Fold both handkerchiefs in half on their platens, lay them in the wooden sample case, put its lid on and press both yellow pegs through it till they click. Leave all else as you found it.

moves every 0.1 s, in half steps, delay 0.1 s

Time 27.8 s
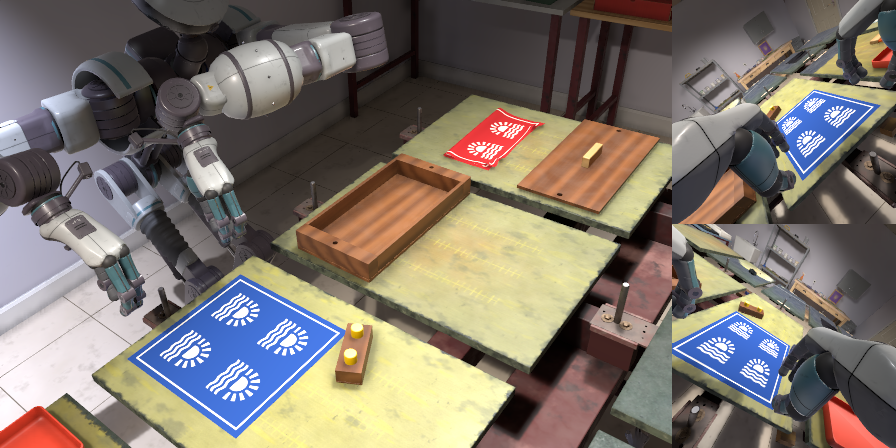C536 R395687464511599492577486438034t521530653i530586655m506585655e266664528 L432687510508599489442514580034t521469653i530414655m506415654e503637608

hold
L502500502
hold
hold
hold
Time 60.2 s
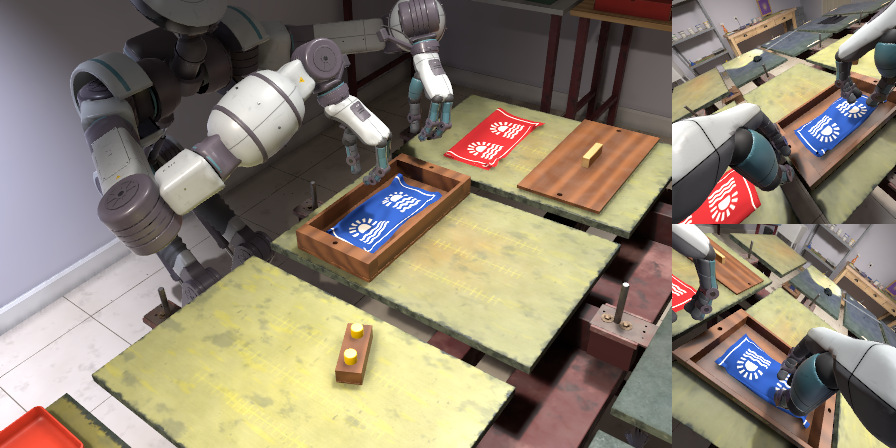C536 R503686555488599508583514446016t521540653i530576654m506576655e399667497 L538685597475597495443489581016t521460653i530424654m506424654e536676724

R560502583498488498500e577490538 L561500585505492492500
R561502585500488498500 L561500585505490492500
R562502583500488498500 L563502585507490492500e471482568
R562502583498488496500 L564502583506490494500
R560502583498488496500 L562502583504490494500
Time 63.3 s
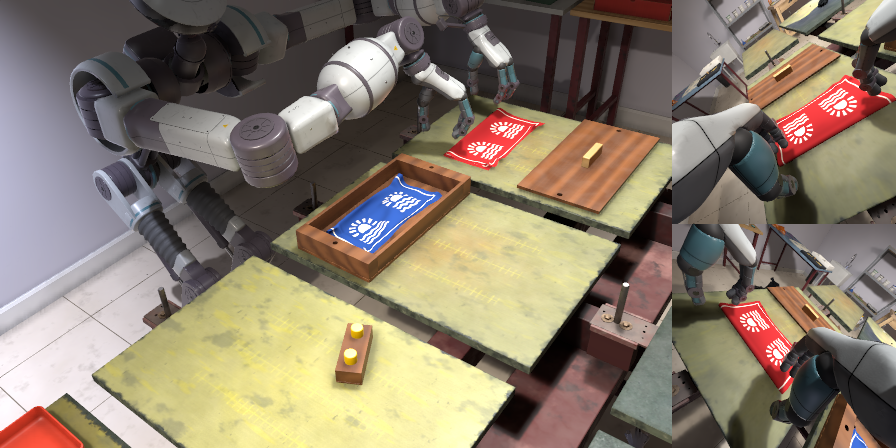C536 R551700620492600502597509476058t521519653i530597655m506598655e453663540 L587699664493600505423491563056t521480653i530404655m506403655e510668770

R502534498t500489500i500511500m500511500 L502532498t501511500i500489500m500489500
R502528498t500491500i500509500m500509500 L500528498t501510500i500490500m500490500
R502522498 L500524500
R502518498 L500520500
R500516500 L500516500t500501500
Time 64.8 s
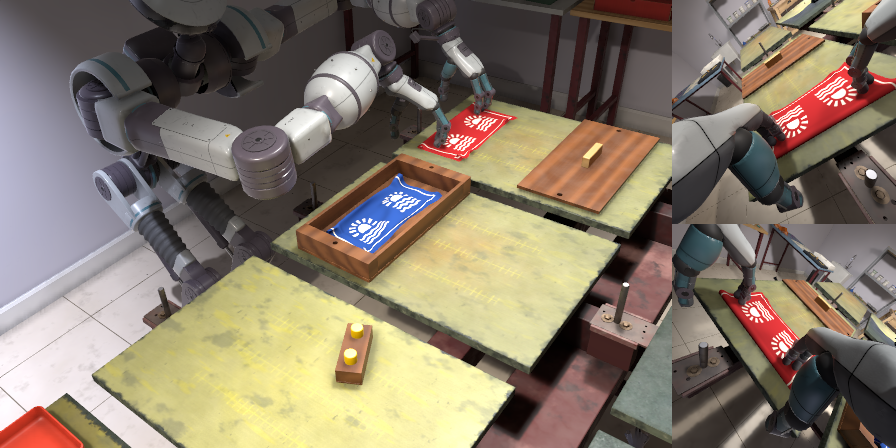C536 R535710632493600502597507476090t521503653i530613655m506614655e452669540 L571709676495600505423493563091t522497653i530387655m506385654e493659786

R457506539e507502511 L457506537
R465506531 L463506531m500503500
R478506518 L476508520
R489504509m501497500 L489506511
R496496504500500500500 L496498504500500500500m499502500
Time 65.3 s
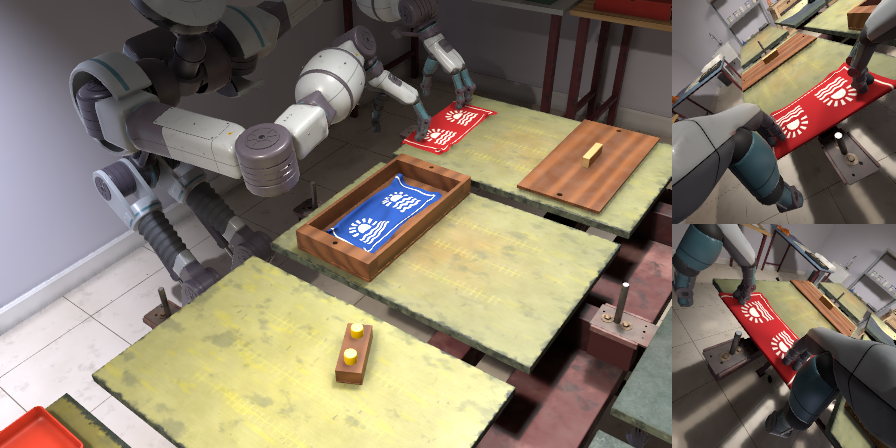C536 R525710641493600502597507476090t521503653i530613655m505614655e454669542 L561709685495600505423493563090t522497653i530387655m506387654e480654794

R498490502498500494500m501498500 L498492502494500496500
R494496502495500482500m500501500 L496496504487500485500
R492506501492500469500 L494504506480500476500m500499500
R492514501491500465500e493498487 L492514505476500472500m501498500e436488529
R494520502491500465500m500501500e495498492 L494520504476500472500e438496527
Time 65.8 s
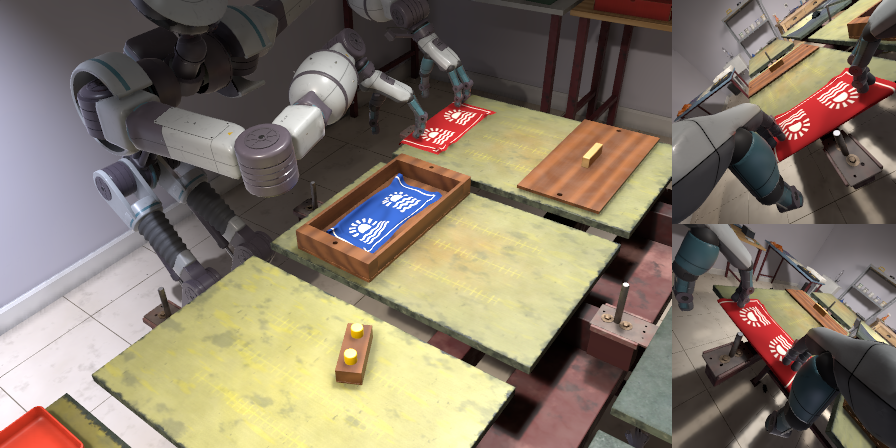C536 R525709641507600498597493476089t521503653i530613655m506612655e453669540 L561709685505600496423507563089t522497653i530387655m505389654e472651798

R496522502491500465500 L496522504476500472500m500499500e442504525
R498522502491500467500 L498520502476500474500e452516520
R498514502494500479500 L496512500485500485500
L498506500
hold
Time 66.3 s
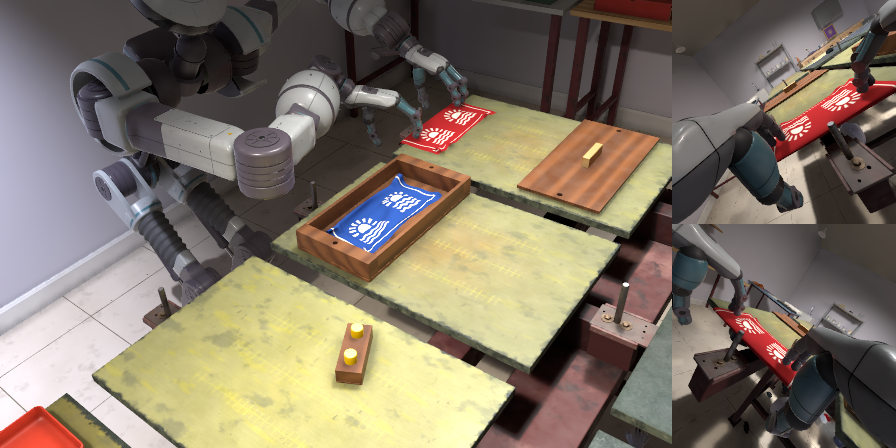C536 R524714641535593491590464477090t521503653i530613655m506613655e452669539 L561713685528593477427536559090t522497653i530387655m506387654e459653803

L502502500500500500500
L500500500
hold
R500502500500500498500t500503500i500498500m500498500 L500502500498500498500t500499500i500502500m500502500
R502508500497500488500t500506500i500495500m500495500 L500510502491500489500t500496500i500505500m500505500
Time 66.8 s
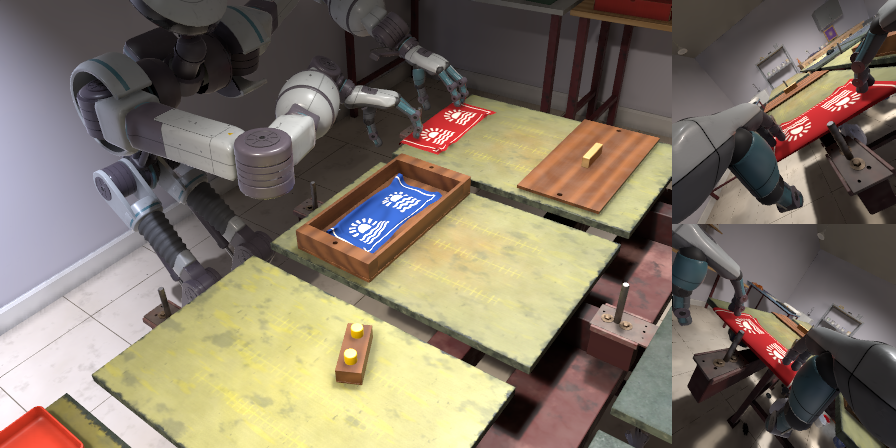C536 R524714641535593491590464477090t521503653i530613655m506613655e452669539 L561713685528593477427536558090t522497653i530387655m506387654e459653803

R502516500494500475500t500506500 L502516500483500481500i500505500
R508516497492500471500t500506500i500495500m500495500 L509514493482500478500t500496500i500505500m500505500e481566511
R519512489492500473500t500505500i500495500m500495500 L519512485484500479500t500496500i500505500m500505500e496572504
R528508478495500482500t500505500i500495500m500495500 L530508474489500485500t500496500i500505500m500505500e523554492
R536502471499500492500t500505500i500495500m500495500 L539502465494500494500t500496500i500505500m500505500e545524486
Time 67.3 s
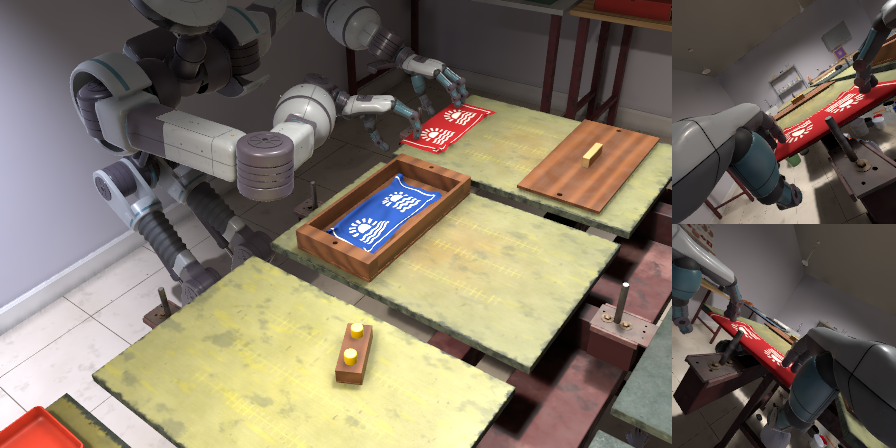C536 R527716640553584487582446480075t521510653i530606655m506606655e452671540 L563716683542584466434554553078t522493653i530393655m506394655e455667805

R536498471t500505500i500495500m500495500 L537498467t500496500i500505500m500505500e552506480
R528496480t500504500i500495500m500495500 L528496476t500496500i500505500m500505500e537502487
R515494491t500504500i500495500m500495500 L515496487t500496500i500505500m500505500
Rt500504500i500495500m500495500 L504494498t500496500i500505500m500505500
R498498504t500504500i500495500m499495500 Lt500496500i500505500m500505500
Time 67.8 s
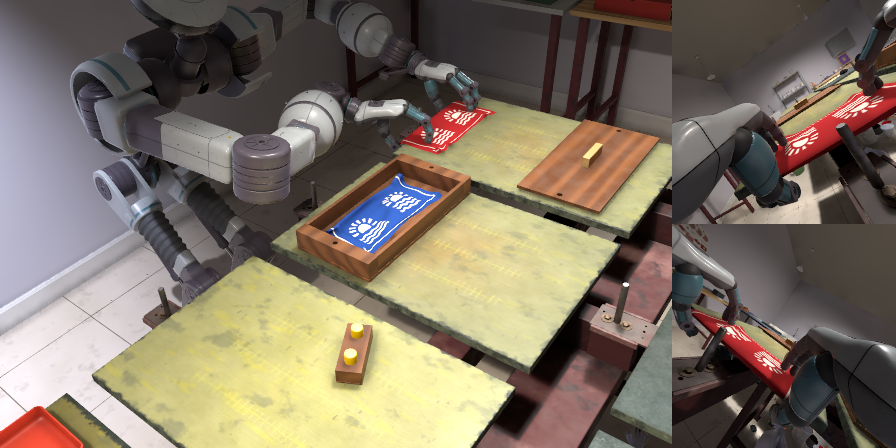C536 R535716634556582486580443480061t521517653i530599655m506598655e450670537 L572716676544582464436557551065t522487653i530401655m506401655e465670802

R498496504t500504500i500495500m499495500 L498496502t500496500i500505500m500505500
R500496504t500503500i500495500m500495500 L496496502t500496500i500505500m500505500
R498496506t500504500i500495500m500495500 L496496504t500496500i500505500m500505500
R498496506i500495500m500495500 L496496506t500495500i500505500m500505500
R498496506t500504500i500495500m500495500 L496494504t500495500i500505500m500505500
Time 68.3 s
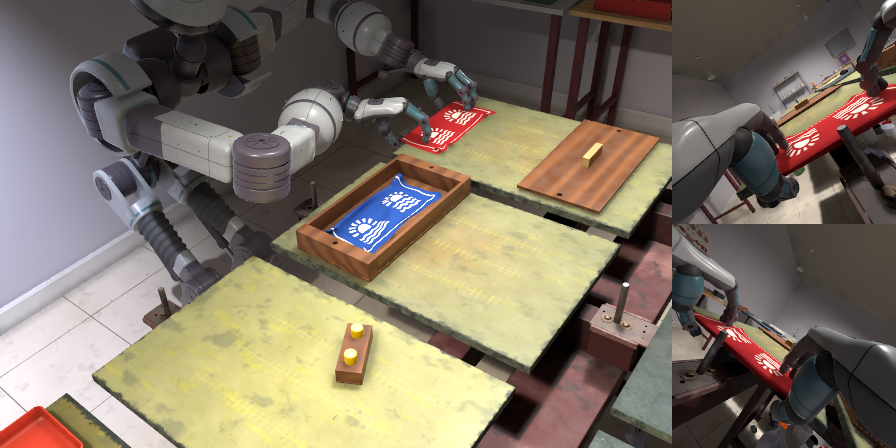C536 R535715635556582486580443480048t521522653i530591655m506591655e450670537 L571715677545582464436557551051t522481653i530409655m506409655e464669802

R498496504t500504500i500495500m500495500 L496494504t500495500i500505500m500505500
R498496504t500504500i500495500m500495500 L496496504t500495500i500505500m500505500
R498494504t500504500i500495500m500495500 L496496504t500495500i500505500m500505500
R498494504t500504500i500495500m500494500e504490504 L496496502t499495500i500505500m500505500
R498496504t500504500i500495500m500494500 L496496502t499495500i500505500m500505500
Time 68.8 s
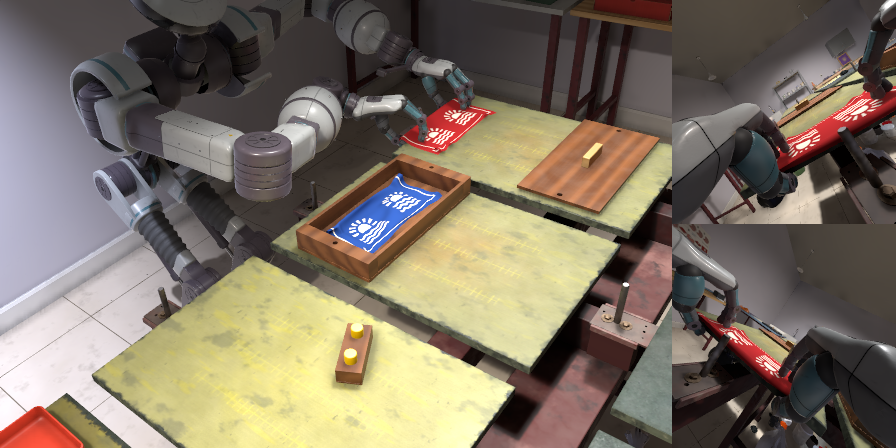C536 R534714637556582486580443480035t521528653i530583655m506583655e451670538 L570713678545582464436557551036t522474653i530417655m506417655e463668803

R498496506t500504500i500495500m500494500 L496496504t500494500i500505500m500505500
R498496506t500504500i500495500m500494500 L496494504t500494500i500505500m500505500
R498496506t500504500i500495500m500494500 L496496504t500494500i500505500m500505500
R498496506t500505500i500495500m500494500 L496496504t500494500i500505500m500505500
R498496506t500505500i500494500m500494500 L498496504t500494500i500505500m500505500
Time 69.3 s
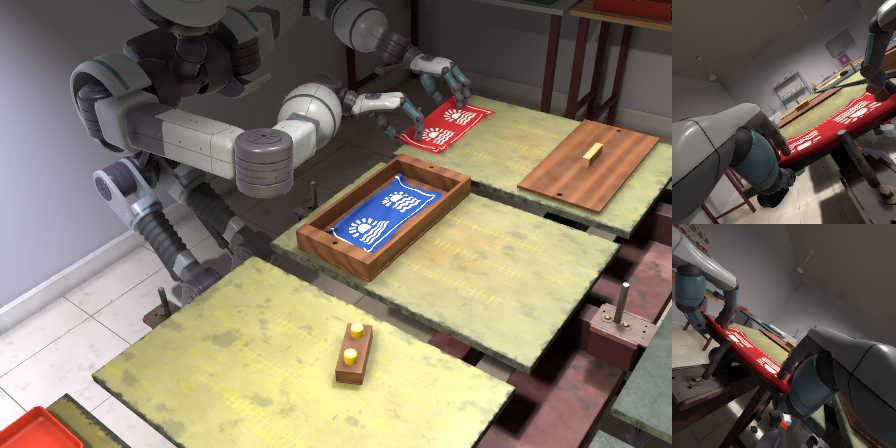C536 R534713638556582486580443480020t521534653i530575655m506573655e452669539 L568712679545582464436557551020t521465654i530424655m506425655e461667803

R498496504t500505500i500494500m500494500 L498496504t500494500i500506500m500505500
R498496504t500505500i500494500m500494500 L496498504t500494500i500506500m500505500
R498496504t500505500i500494499m500494499 L496496504t500494500i500506500m500506500
R498496506t500505500i500494499m500494499 L496496504t500494500i500506500m500506500
Rt500505500i500494500 L496496504t500494500i500506500m500506500
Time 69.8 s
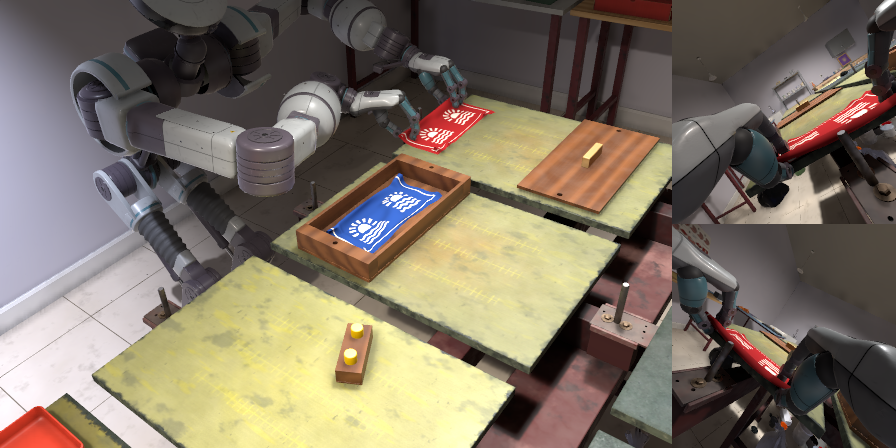C536 R533711639556582486580443480004t522541653i530567655m506564655e452669540 L568711680545582464436557551003t522457654i530433655m506433655e459666804

R500498504t500505500m500498500 L496498502t500494500i500505499m500505500
R500498504t500505500 L496498502t500493499
Rt500507499i500497499 Lt500495499i500504499m500502499
Rt500508499 Lt500489496i500508497m500503498
Rt500506499m500498500 Lt501484495i499511496m500505498
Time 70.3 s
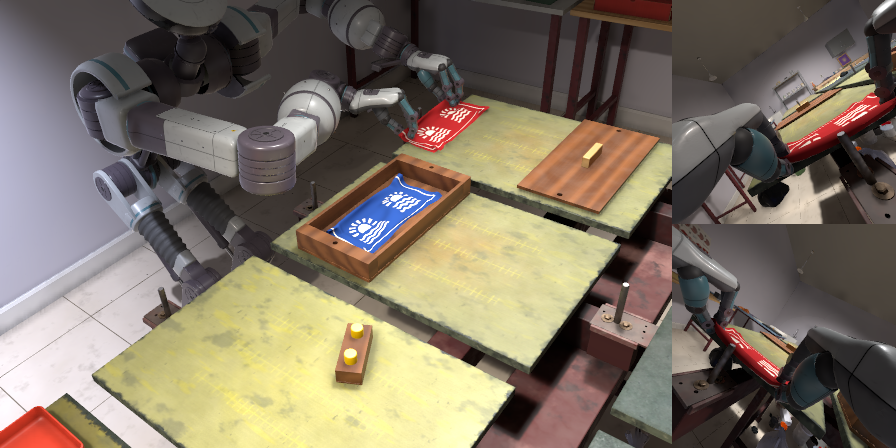C536 R533711640556582486580443480000t522545654i530563655m506561655e453668541 L566710680545582464436557551000t521454655i530436655m506439655e458666804

R502492496504500504500t500511496i499492497m500497498 L506492498504500504500t501481494i499513495m501505497e508486499
R506480494507500509500t501516494i499488495m501495497 L510482499507500509500
R513468489511500513500t501517494i499487495e489486485 L514468495511500513500e529438486
R515458487515500517500e487482483 L517460489515500517500e538436481
R517454485515500517500e487482483 L519458485515500517500e542452477
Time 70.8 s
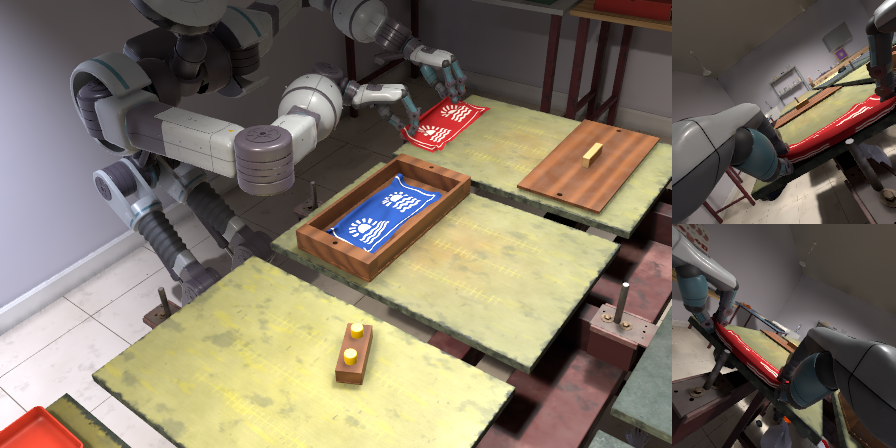C536 R534706639549587491584450477000t522546654i530564655m506559654e451666538 L569706680538587469432549555000t522452654i531436655m506439655e464655802

R519460483513500515500e487488483 L520462481513500515500
R515474487509500511500e493492491 L515474487509500511500
L506488494
R500498500
hold
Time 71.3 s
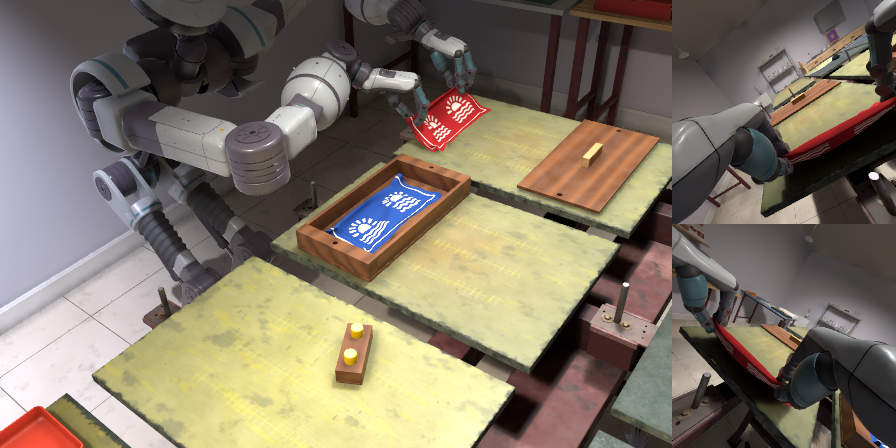C536 R537699636540592499588461473000t522546654i530564655m506559654e449664536 L572699677529593477428537559000t522452654i531436655m506439655e471651798

hold
hold
hold
hold
hold
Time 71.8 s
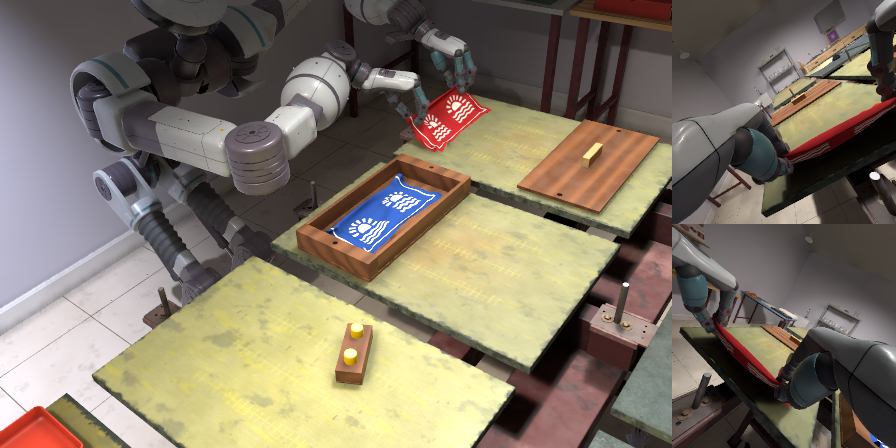C536 R537699636540592498588461473000t522546654i530564655m506559654e449664536 L572699677529593477428538558000t522452654i531436655m506439655e471651798

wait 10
R500490494 L501492492500500502500
R501480486502500502500 L501480484502500502500
R502464472504500504500 L502462474504500504500
R505450460506500506500e476474472 L503448464506500506500
R506434452508500507500e470466468 L504436452508500507500
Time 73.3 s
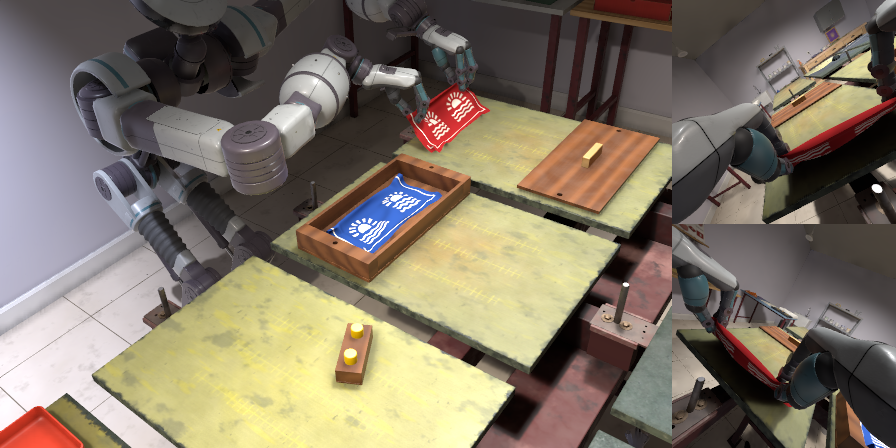C536 R538695633539592499589463473000t522546654i530564655m506559654e448663534 L572694674528593477427536559000t522452654i531436655m506439655e474652797

R504424446507500509500e467466465 L504428444507500509500
R501428440507500509500e463470463 L503428440507500509500
R497436436507500509500e459474461 L499434436508500507500
R490450427506500506500e453486456 L490450429506500506500
R480464418504500504500e444494449 L480464418504500506500
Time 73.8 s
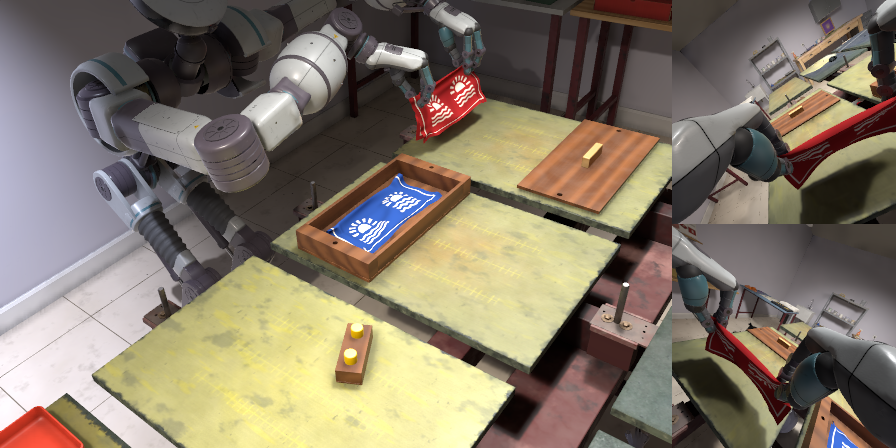C536 R538675617531595506591472470000t522546654i530564655m506559654e436653522 L572675658520597484425526561000t522452654i531436656m506439655e499661782

R471482409504500504500e432502442 L471480409504500504500
R466492403504500504500 L466490403504500502500
R462496401504500504500 L462496401504500502500
R462498403e416516443 L462498401504500502500
R462496401502500502500e418510451 L462498401504500502500
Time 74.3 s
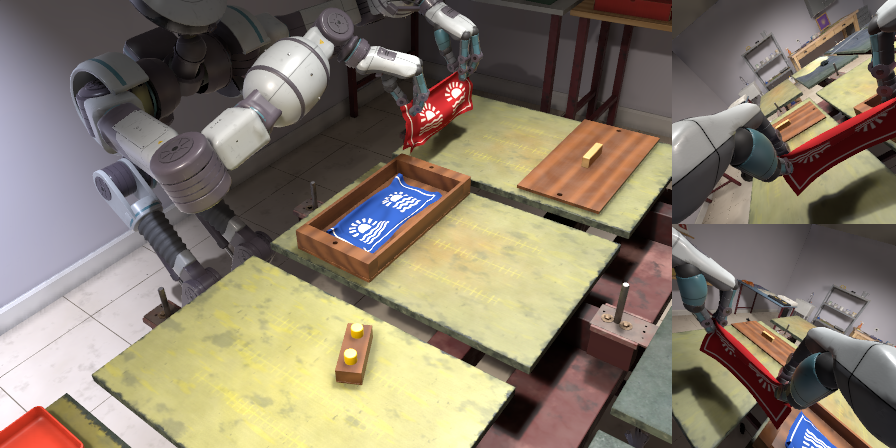C536 R530672594528596509592476470000t522546654i530564655m506559654e420656509 L565671635516598486424521562000t522452654i531435656m506439655e516668763

R462496401504500504500e417512455 L460498403504500502500
R462498401504500504500e417516459 L460498403504500502500
R462498401504502504500e417514463 L462496401502500502500
R462498401e418510469 L462496401502502504500e541500389
R462496403502500504500e420510474 L462498403504502504500e535494386
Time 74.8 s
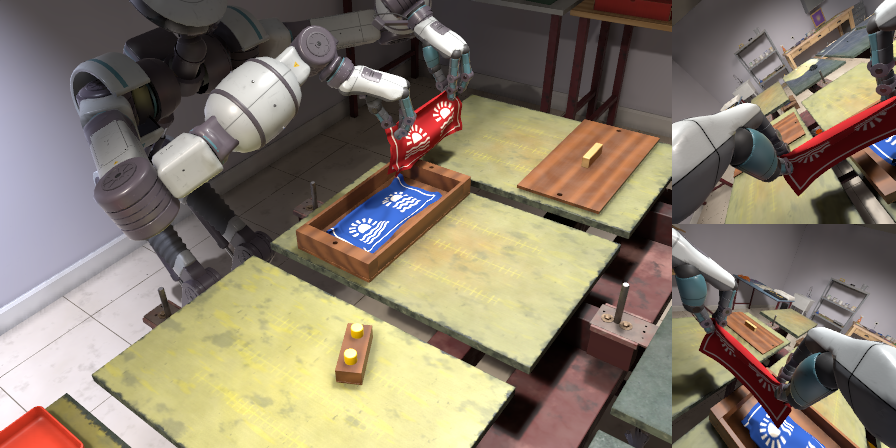C536 R520671567525596511593480468000t522546654i530564655m506559654e397659497 L554670608513599489424517562000t522452654i531435656m506439655e533673734

R462496403502500504500e422510478 L462496403e529496388
R462498401504500502500e423510480 L462498401502500502500e523498389
R462498401504500502500e427510484 L462498401502500502500e517492387
R462498403502500504500e433510487 L462498403504500502500e511490391
R467496413502502504500e444506492 L465496413502500502500
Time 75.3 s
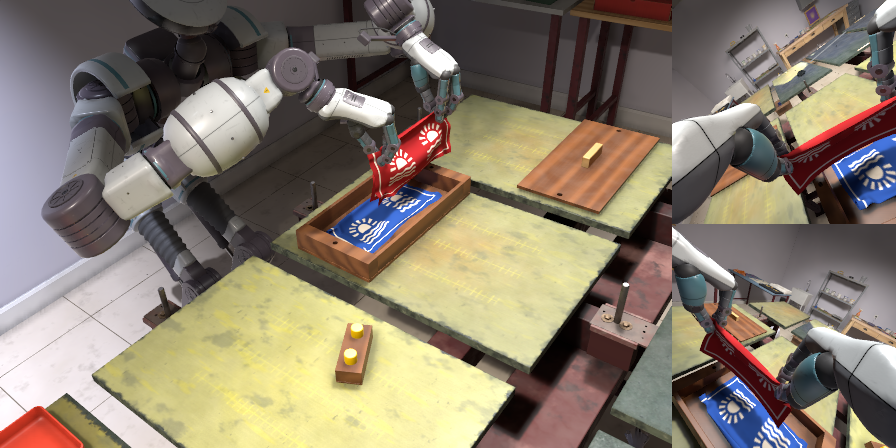C536 R510670540522597514593483468000t522546654i530564655m506559654e376662491 L544670581510599492424513563000t522452654i531435656m506439655e540671703

R472496428e454504494 L471498430
R480498450502500502500e466506495 L480500452500500502500
R488500469e482500499 L488498471
R497500486 L495498486
R498498496
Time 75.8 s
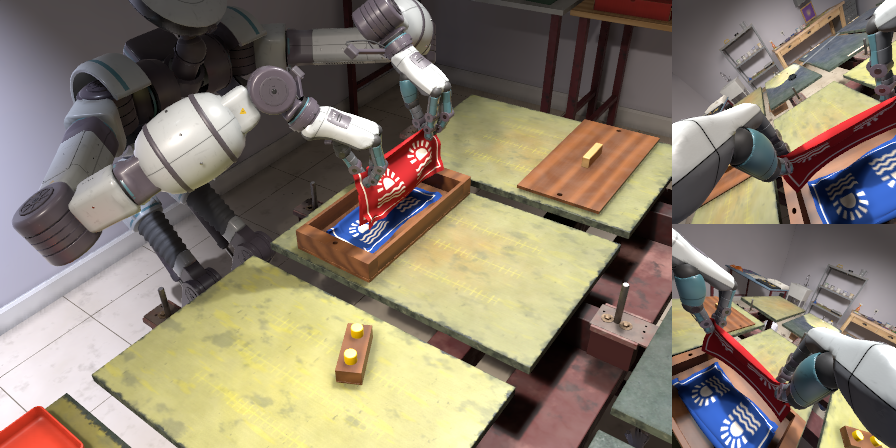C536 R503670523520597515594486468000t522546654i530564655m506559654e365663489 L537669564508599493423510563000t522452654i531435656m506439655e541669684

L500502500
R500500500
R500500498
hold
hold
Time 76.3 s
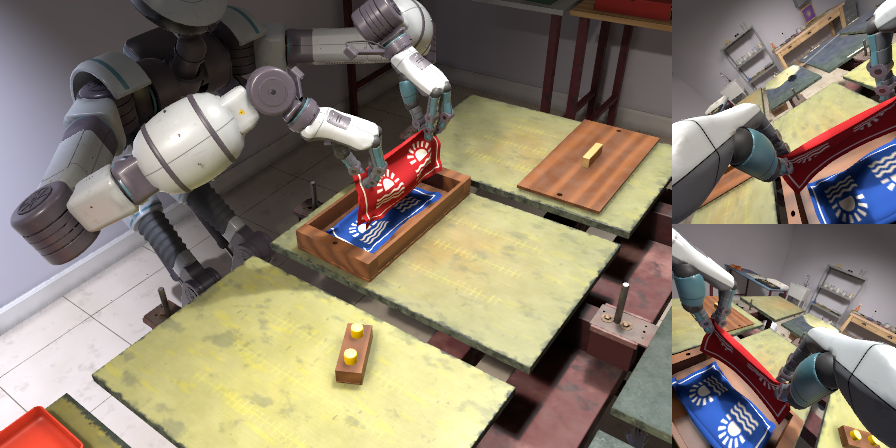C536 R503670522520597515593486467000t522546654i530564655m506559654e365663489 L537669563508599493423511563000t522452654i531435656m506439655e541669683

hold
hold
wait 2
R504520496 L504520494500502498500
R509542493498500498500 L511542491
R509558491 L511558493498500498500
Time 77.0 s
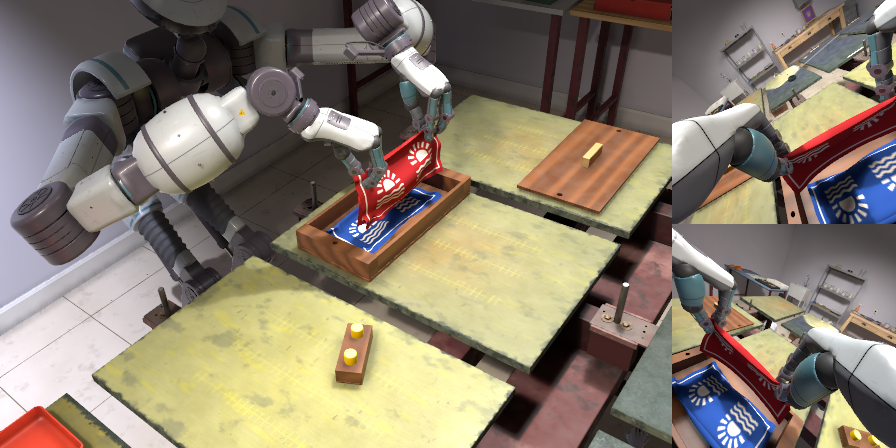C536 R503671522520597515593486467000t522546654i530564655m506559654e365664489 L537670563509599493424511564000t522452654i531435656m506439655e541670683

R506560494498500496500 L506560494496500498500
R500556500496502496500 L498554502496500496500
R493546508496500496500e478518498 L491546507496500496500
R483538517494500496500 L483538515496500496500e500518528
R472536522494500494500 L474536522494500494500
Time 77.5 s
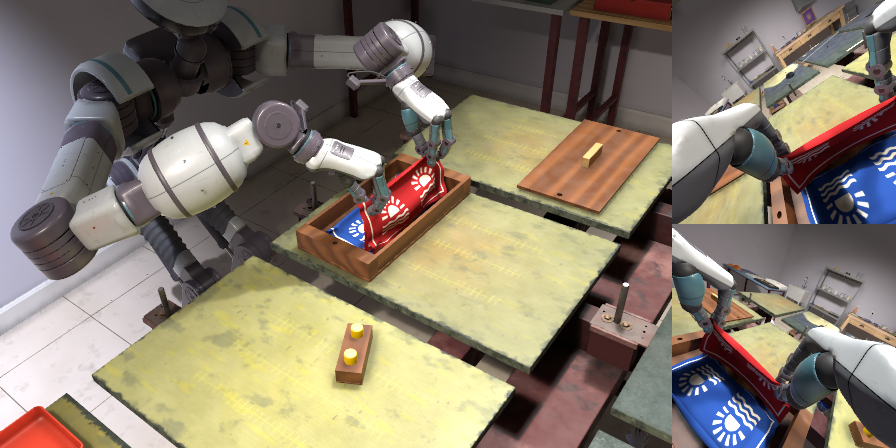C536 R504686521523596513593482468000t522546654i530564655m506559654e361671489 L538685562511599491424515563000t522452654i531435656m506439655e540679687

R466538527496500494500 L466536529494500494500
R461544531496500496500 L461544533496500496500
R465544531496500496500 L466544529496500496500
R470542526496500496500 L472544526
R476536520 L476536520
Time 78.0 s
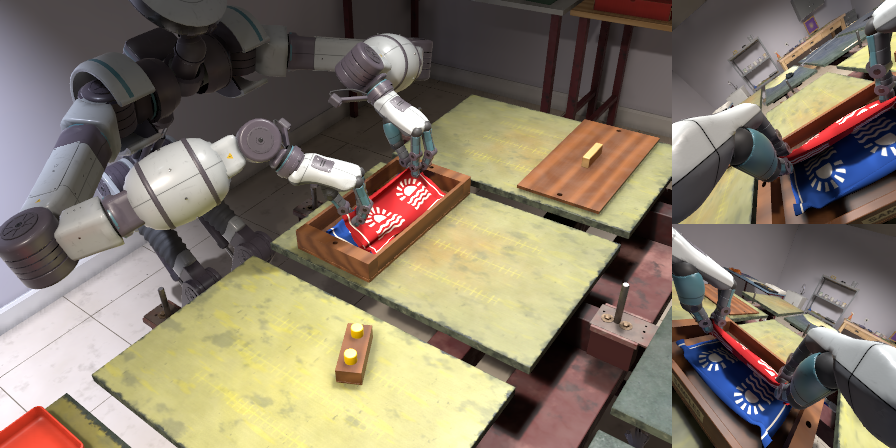C536 R495697528528596508592475468000t522546654i530564655m506559654e351677489 L530696569517598486425522563000t522452654i531435656m506439655e539685696

R481530515 L483528517500500500500e497508516
R487522511 L487524511e499504514
R491516507 L491518507
R496510504 L496508504
hold
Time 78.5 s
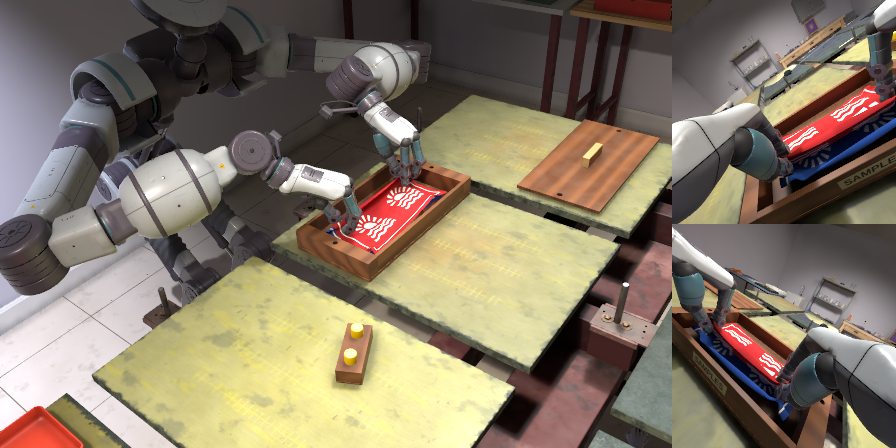C536 R490704532529595507591474469000t522546654i530564655m506559654e346680489 L525704573517597485425523562000t522452654i531435656m506439655e539689700

L500500500
hold
hold
hold
R500500502506500506500 L498500502506500506500t501483494
R498500504511500513500t500512496i500493497m500502499 L498500502511500513500t500489496i499508497m500500499
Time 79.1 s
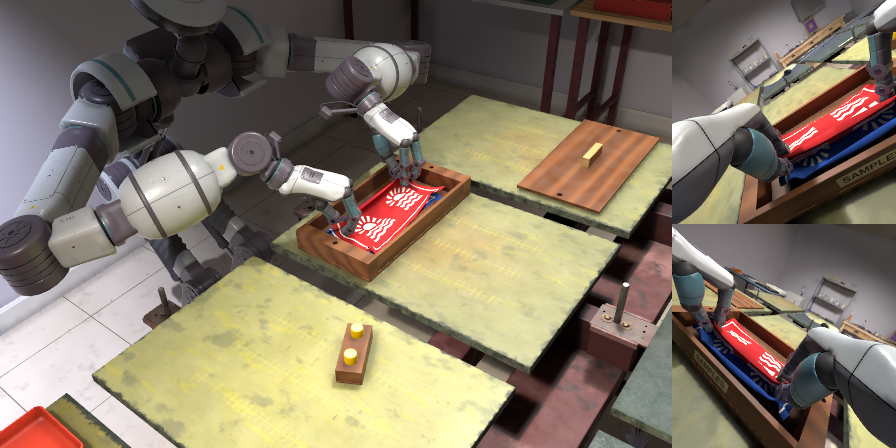C536 R490705532529596508592475468000t522546654i530564655m506559654e346680489 L525704573517598486425522563000t522452654i531435656m506439655e539689700

R496500504515500517500t500502498i500504499m499510500e516482497 L498500504515500517500t500500498i499494500m499492499
R496500504517500519500t499495499i500515501m500516501 L496500504517500519500t499508499i499489499m499486500
R494496504518500522500t499492500i500512499m500514501 L494496506519500520500t500510499i499485500m500486500
R494494504518500522500m500508501 L496494506519500520500t500509500i500491499
R498486502516500521500i500502499 L498486502518500522500i500498500
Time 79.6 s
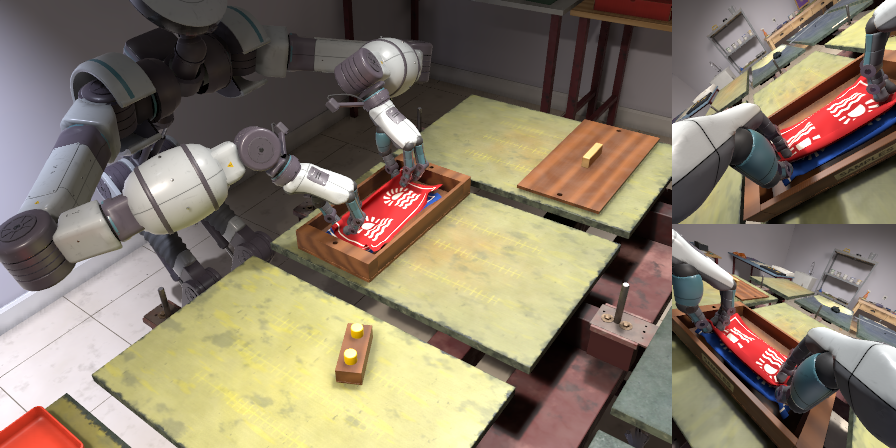C536 R488704534514597520594494466011t521543653i530575655m506573654e351677489 L523704575502600499423502564010t521457653i530426655m506427654e539686696

R502478502517500519500t500499500 L500478498517500519500t500501501
R502460498511500513500i500499500 L502460496511500513500m500500501e504470474
R504446496 L502446496
R502446498 L502446500t500499500
R500456498e506476498 L504456500e504460500
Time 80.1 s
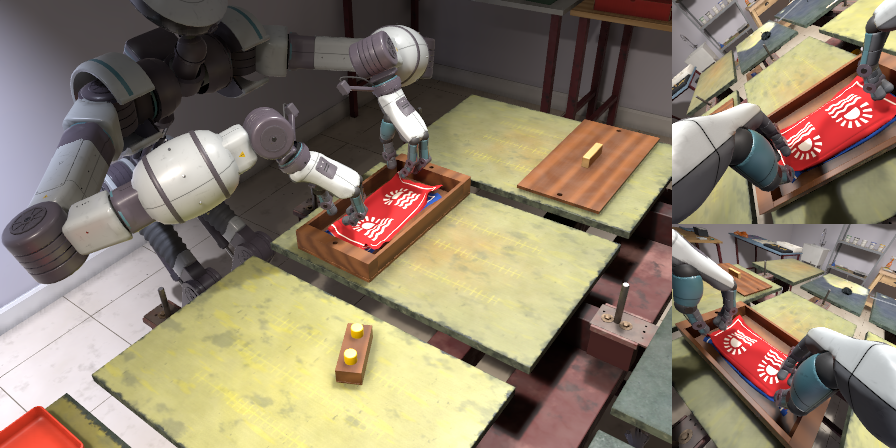C536 R488696534501595531594511466016t521540653i530576654m506576654e357672489 L522696575488599510424484563017t521461654i530424655m506423655e540680689

R499456486498502500500 L520456502e505444512
R501452468496506500500 L540452505498500498500e503454516
R500466448496510502500 L565466509e500480522
R500482430494512504500 L589484511498500498500e500496530
R500496418492514503500 L603498512496500496500e499502536
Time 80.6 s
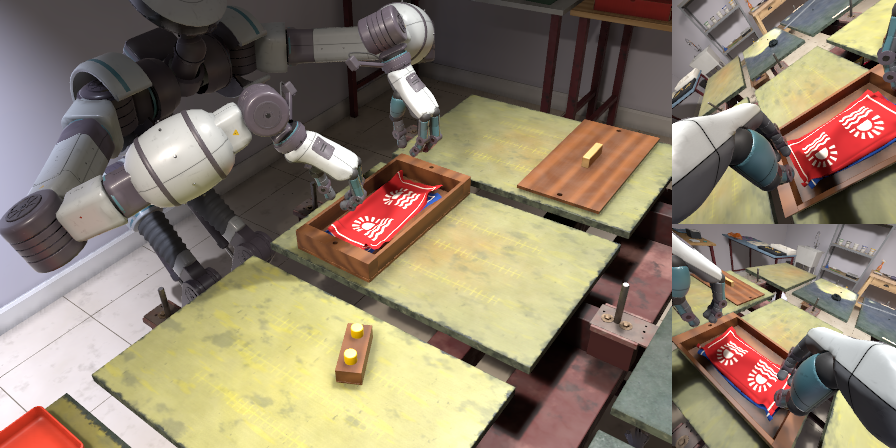C536 R488684528502596529592510462016t521540653i530576654m506576654e358666489 L531684576489599510424485563016t521461654i530424655m506423655e541670691

R501502414492516503500 L607504515496500496500e499504536
R501502414490516503500 L607502515496500496500e499504532
R501502414490516503500 L609502515496498496500e498504524
R501502414490516501500 L607502513496498496500e499504518
R499500414490516501500 L607502513496500496500e500510506
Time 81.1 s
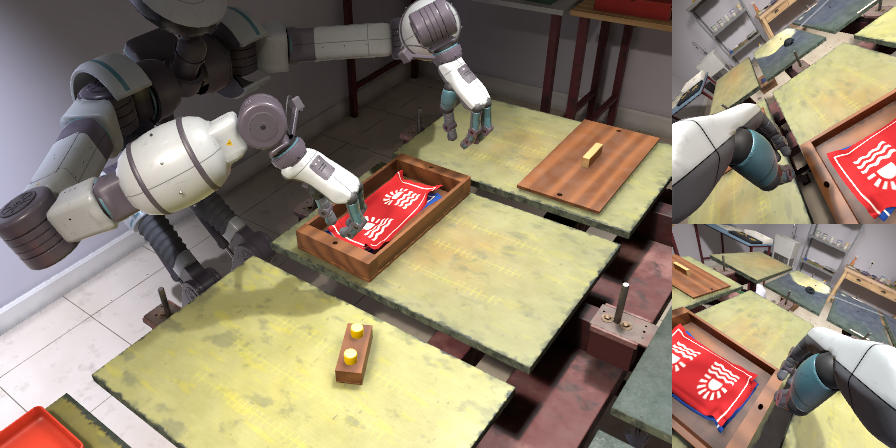C536 R489684504502598522585510449016t521540653i530576654m506576654e356665489 L560684580491599507424489564016t521461653i530424655m506423655e541671699

R499504416492516503500 L607506515496500494500e500514500
R501502414490516503500 L609504513
R503504416490516503500 L609502515496498496500
R501502416490516503500 L607502515496498494500
R501500414490516501500 L607504513496500494500
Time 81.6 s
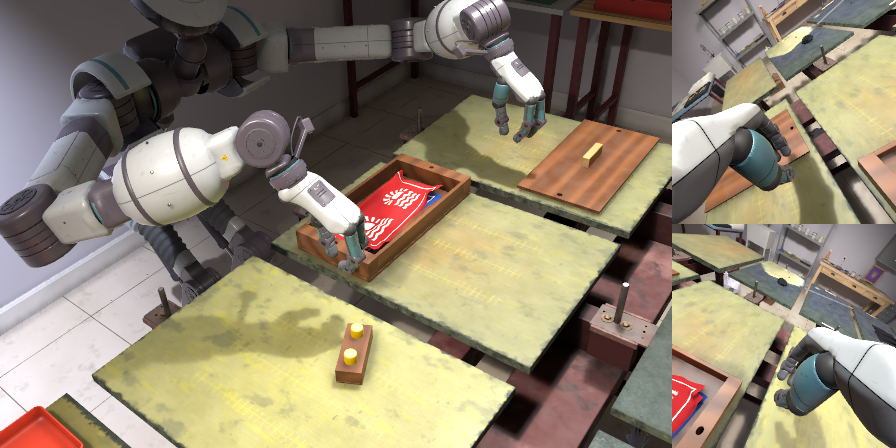C536 R489685480502599514577507436016t521540653i530576654m506576654e357664489 L589684584494600505423492563016t521461653i530424655m506423655e541673699

R501500414490518501500e510490501 L608504511496500494500
R501502414490518503500e514488501 L607502513496500494500
R501502416490516503500e516492501 L607500513496500494500
R500504420490514503500e518496501 L603502512
R500502424492514501500e518494501 L595502512496498496500
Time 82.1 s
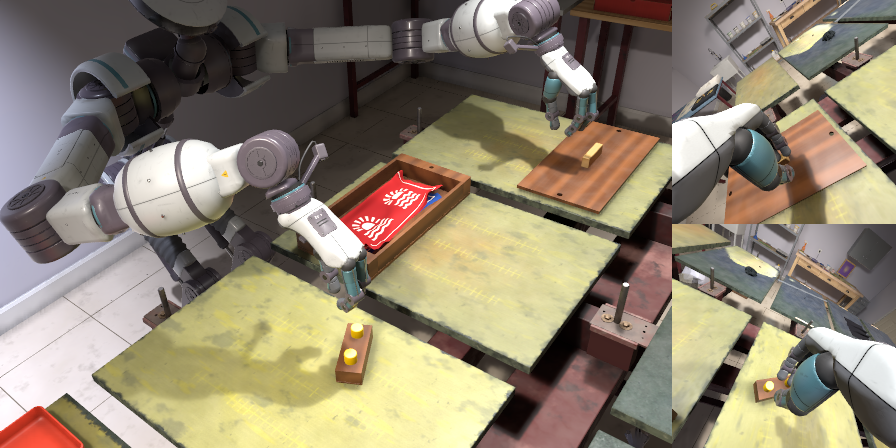C536 R489685456501600505566503425016t521540653i530576654m506576654e361662489 L619685589497600502423497564016t521461653i530424655m506423655e541671692

R501502442494512502500 L570502506496498494500
R501500464494508502500 L544500503
R501498486 L522500502
R500498496
hold
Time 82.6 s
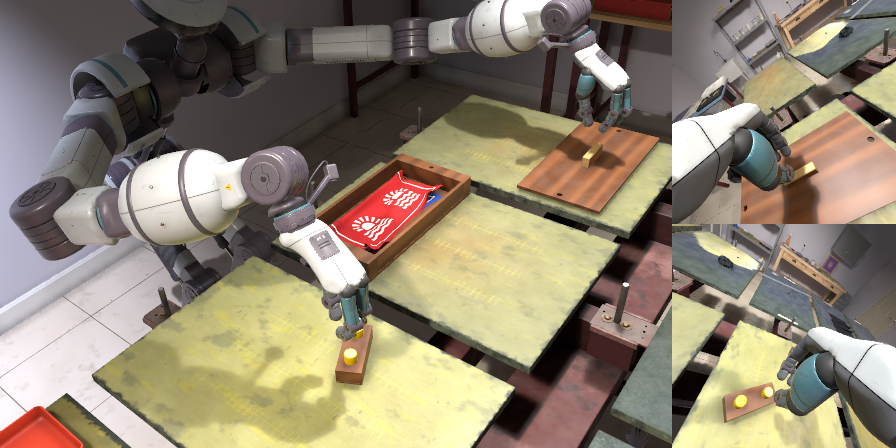C536 R489685443500600501559501419016t521540653i530576654m506576654e365661489 L636685591499600500422499563016t521460653i530424655m506423655e541668684

L500500498
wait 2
R500500500
hold
R500502500t500497500i500503500m500503500 L500502500t500501500i500499500m500499500
R502512498t500494500i500506500m500506500 L500514500t500504500i500495500m500496500
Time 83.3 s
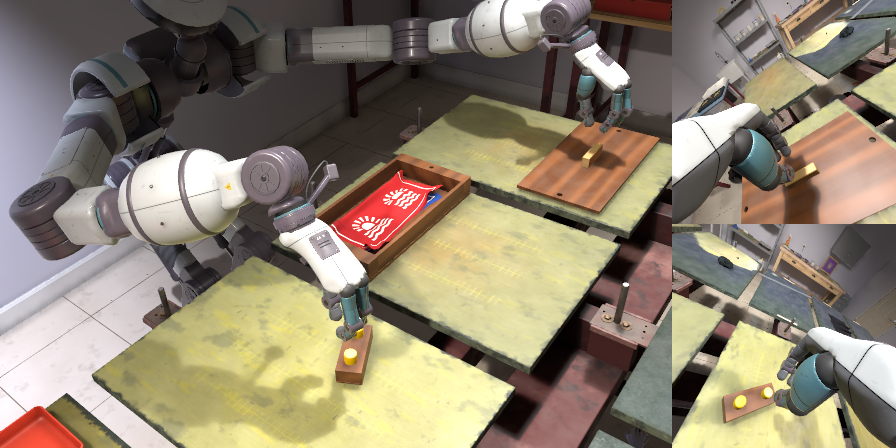C536 R489685443500600500559500419016t521540653i530576654m506576654e365661489 L636685591500600500422500563016t521461653i530424655m506423655e541668684

R504526498t500491500i500509500m500509500 L500530500t500508500i500492500m500492500
R506540496m500508500 L502552502t500510500i500490500m500491500
R506550496 L502564502e501528516
R506550496m500502500 L502560502e499524518
R504542498 L500548500i500499500
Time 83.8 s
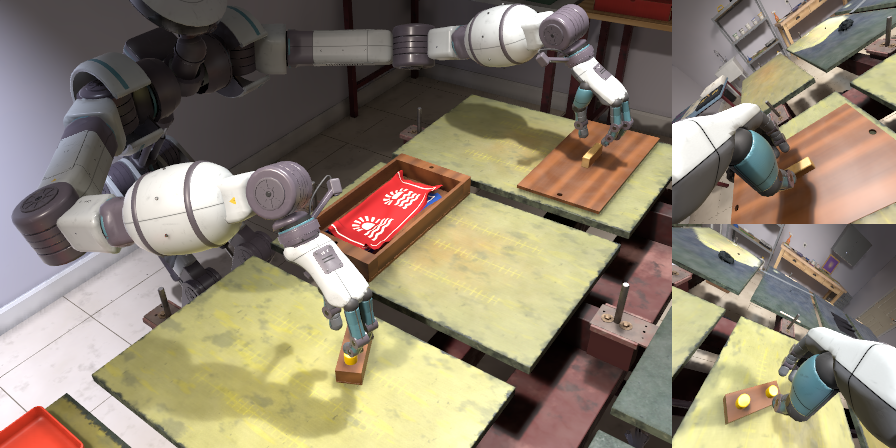C536 R490693442500600500559500419034t521531653i530585654m506586654e365664489 L636695591500600500422500563036t521470654i530414655m506414655e541673686

R502532500 L498538500
R500526500 L498532500
R500520500 L500522500
R500514500 L500516500
R500508498 L500508500
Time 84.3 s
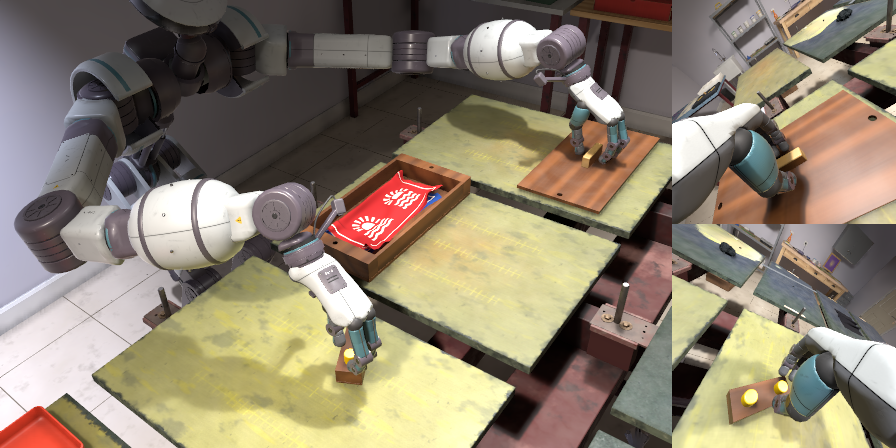C536 R491702442500600500559500419035t521530653i530585654m506586654e364668489 L636706591500600500422500563038t521471653i530413655m506413655e540678688

hold
hold
hold
Rt501503500i500498500m500497500 Lt500495500i500504500m500504500
Rt501505500i500497500m500495500 Lt500494500i500506500m500506500
Lt500494500i500506500m500506500
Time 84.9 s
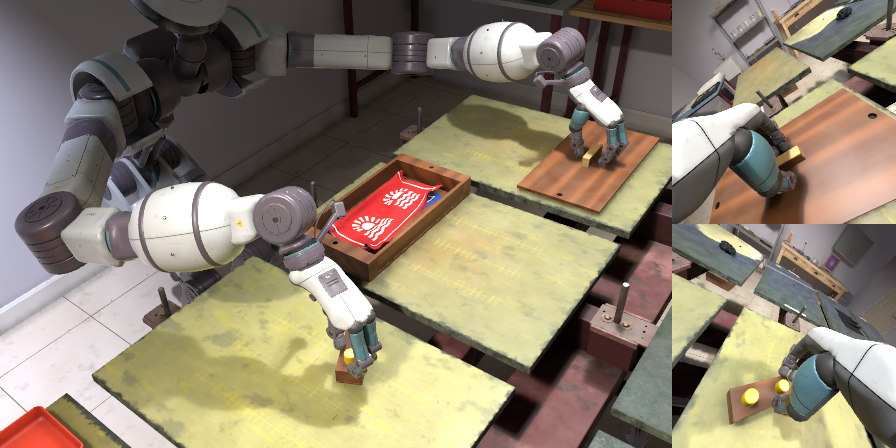C536 R491703442500600500559500419033t521532653i530585654m506585654e364669489 L636707591500600500422500563034t521469653i530415655m506415655e540678688

Rt500504500i500497500m500495500 Lt500495500i500506500m500506500
Rt500503500i500497500m500495500 Lt500496500i500506500m500506500
Rt500503500i500497500m500495500 Lt500495500i500506500m500506500
Rt500503500i500497500m500495500 Lt500495500i500506500m500506500
Rt500503500i500497500m500495500 Lt500495500i500506500m500506500
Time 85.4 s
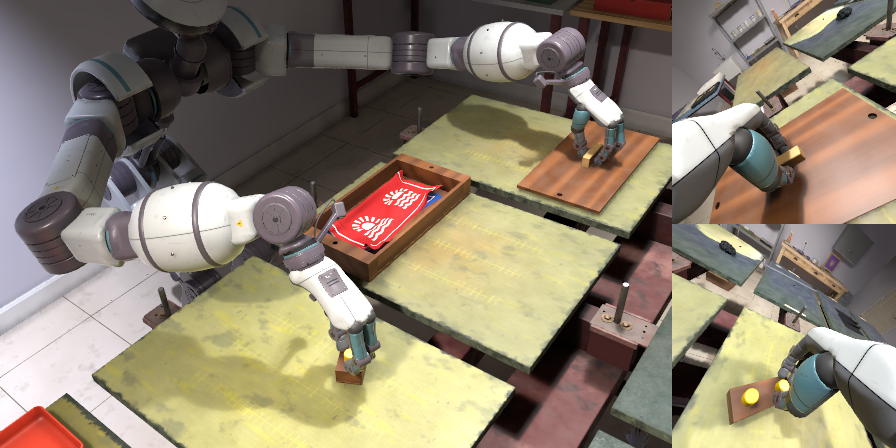C536 R491703442500600500559500419021t522537653i530580654m506577654e364669489 L636707591500600500422500563017t521462654i530424655m506424655e540678688

Rt499503500i500497500m500495500 Lt500499499i500502499m500502499
Rt499503500i500497500m500495500 Lt501491497i500506497m500504497
Rt500504500i500496500m500495500 Lt502483494i500510495m500506496
Rt500499500m500500499 Lt502478493i500514495m500508496
Rt500501500i500501500m500499499
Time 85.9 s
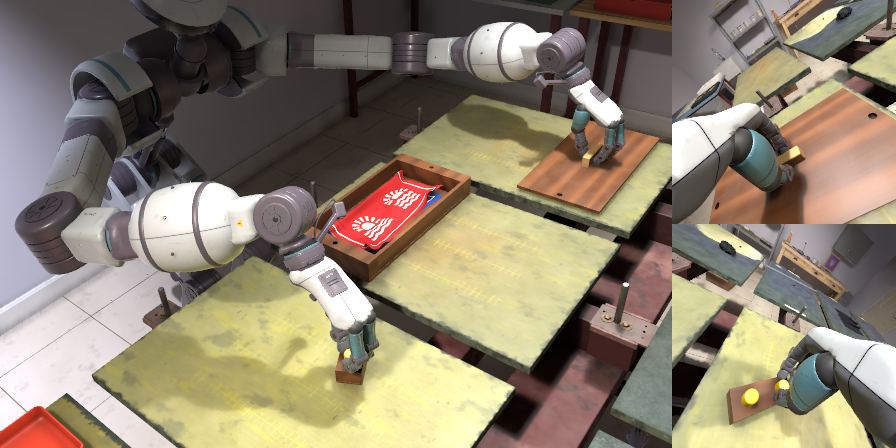C536 R491703442500600500559500419013t521540653i530576654m506571655e364669489 L636707591500600500422500563013t522459653i530426654m506426655e540678688

Rt501509497i500497498m500497498 L500498500i499513496
Rt501517495i500492497m500494498
hold
R500496502t501513496 L500496500
R500492502m501495498 L500492500
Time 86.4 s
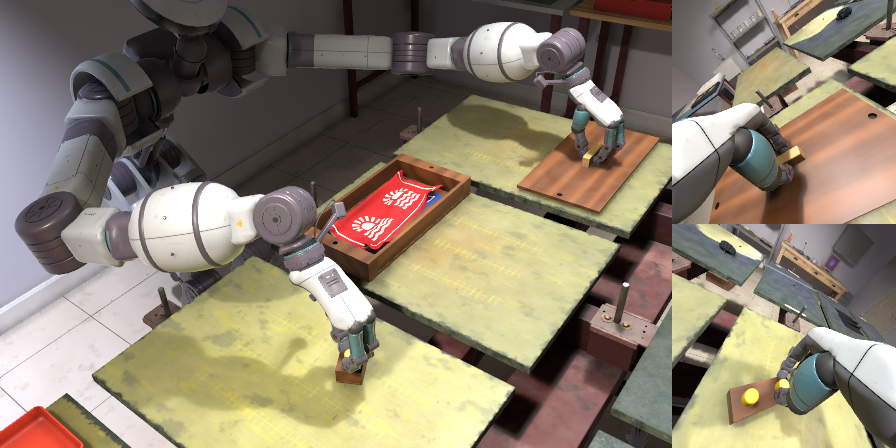C536 R491703442500600500559500419010t522542653i530576654m505570654e364669489 L636707591500600500422500563012t521459653i530427654m506426654e540678688

R498486500 L500484500
R498478500e500486500 L500474500
R498466500e502480500 L498460500
R498454502e506480500 L498446500
R500452502e508478501 L498444500
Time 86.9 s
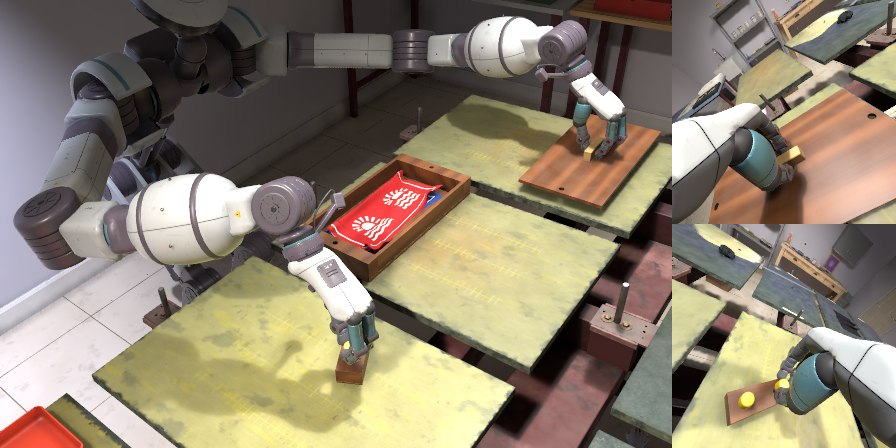C536 R491697442500600500559500419010t522542653i531576654m506570654e364666489 L636701591500600500422500563012t521459653i530426654m506426654e541676688

R500462500e508482501 L498452500
R498464502 L494458498
R496458506 L484448495
R487458513500498500500 L463450487e499480508
R478470522500494500500 L438462475e499492518
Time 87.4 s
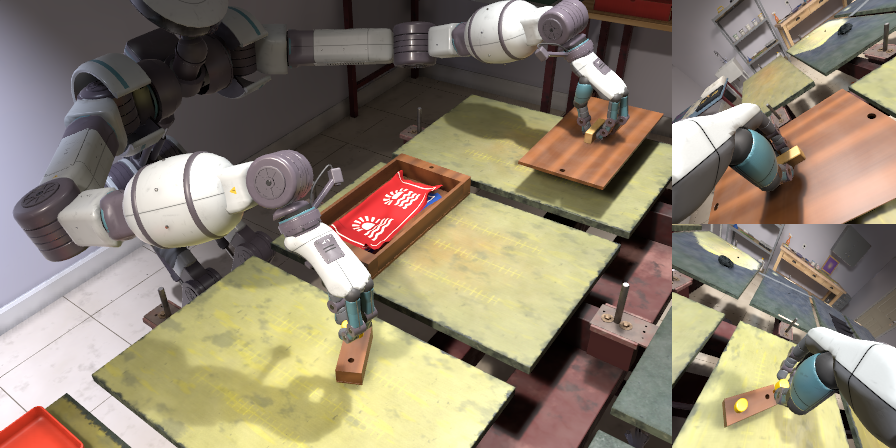C536 R491686443500600500559500419010t522542653i531576654m506570654e366661489 L634689590500600500422500563012t521459653i530426654m506426654e541671686

R474482530500494500500 L416478465e501504518
R471494532500494500500 L405492460e501510518
R471498532500494500500 L403496458e499510516
R469500534502494500500t500512496 L403496460e499510508
R471498536502494500500 L401496458e500506498
